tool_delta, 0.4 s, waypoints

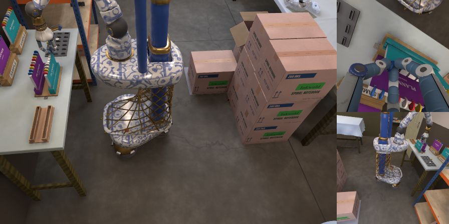R -599 991 1128, 1 100 1, 13 1 -99, 7, tips 0 -12 147, 10 6 148, -8 6 147. Base. Camera 1915, 4 80 59, 100 -6 0

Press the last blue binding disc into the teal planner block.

R500500500500500500515t500494499i506503499m491505500 B500500500
